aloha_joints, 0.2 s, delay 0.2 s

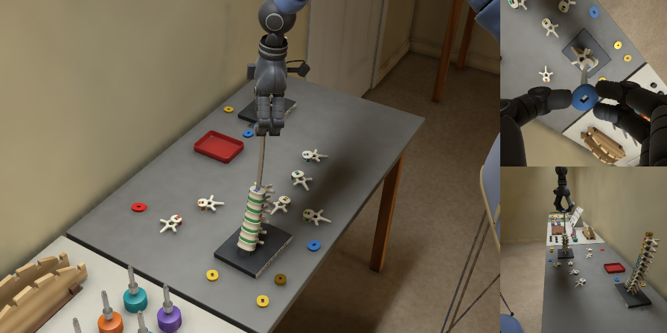R joints 129 29 -115 115 -67 24 71, 690 -77 364, 8 6 -99, -24 97 4, 24, tips 0 -24 158, 15 22 159, -15 23 160. Torso joints 622. Base. Camera 597 1093 1183, 8 -78 -62, -99 -11 0
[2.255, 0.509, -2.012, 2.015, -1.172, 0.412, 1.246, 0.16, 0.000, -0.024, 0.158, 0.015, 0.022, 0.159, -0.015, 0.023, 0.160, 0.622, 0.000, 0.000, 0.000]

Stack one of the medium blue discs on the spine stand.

[2.237, 0.512, -2.019, 2.026, -1.157, 0.385, 1.254, 0.05, 0.000, -0.019, 0.156, 0.015, 0.018, 0.157, -0.015, 0.018, 0.159, 0.623, 0.000, 0.000, 0.000]
